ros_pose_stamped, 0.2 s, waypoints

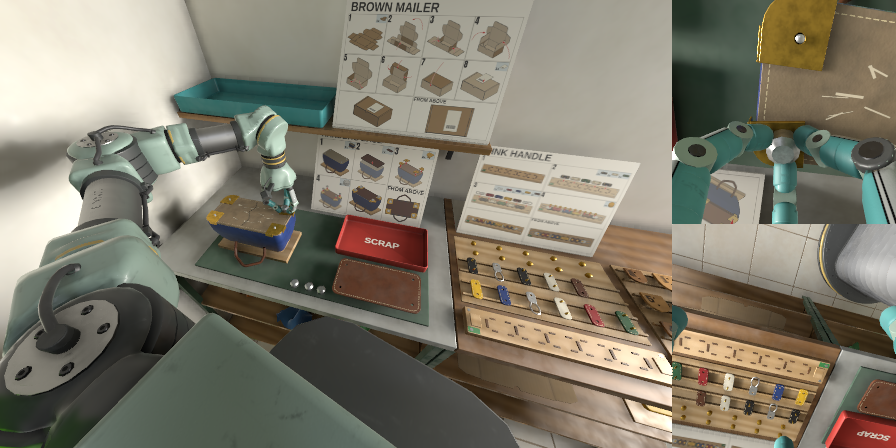R 330 -347 1117, 0 0 -100, 0 100 0, 142, tips 0 -82 147, 71 41 147, -71 41 147. L 452 432 957, 0 -1 -100, -80 60 0, 19, tips 0 17 147, 16 -9 146, -16 -8 147. Base. Camera 94 42 1413, 59 35 -72, 50 -86 0
right_pose: {position: {x: 0.3297, y: -0.3471, z: 1.1174}, orientation: {x: 0.000, y: 1.000, z: -0.001, w: 0.001}}
right_gripper: {position: 0.1421}
right_thumb: {thumb_x: 0.0000, thumb_y: -0.0818, thumb_z: 0.1467}
right_index: {index_x: 0.0707, index_y: 0.0408, index_z: 0.1467}
right_middle: {middle_x: -0.0707, middle_y: 0.0408, middle_z: 0.1467}
left_pose: {position: {x: 0.4525, y: 0.4321, z: 0.9566}, orientation: {x: 0.447, y: -0.895, z: 0.001, w: 0.003}}
left_gripper: {position: 0.0190}
left_thumb: {thumb_x: 0.0000, thumb_y: 0.0167, thumb_z: 0.1469}
left_index: {index_x: 0.0158, index_y: -0.0086, index_z: 0.1464}
left_middle: {middle_x: -0.0159, middle_y: -0.0080, middle_z: 0.1469}
base: {forward: 0.0000, left: 0.0000, turn_left: 0.000}

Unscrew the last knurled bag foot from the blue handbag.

right_pose: {position: {x: 0.3300, y: -0.3474, z: 1.1172}, orientation: {x: 0.000, y: 1.000, z: -0.001, w: 0.001}}
left_pose: {position: {x: 0.4528, y: 0.4316, z: 0.9581}, orientation: {x: 0.293, y: -0.956, z: 0.001, w: 0.004}}
left_gripper: {position: 0.0201}
left_thumb: {thumb_x: 0.0000, thumb_y: 0.0182, thumb_z: 0.1469}
left_index: {index_x: 0.0173, index_y: -0.0091, index_z: 0.1464}
left_middle: {middle_x: -0.0174, middle_y: -0.0085, middle_z: 0.1470}
base: {forward: 0.0000, left: -0.0001, turn_left: 0.000}
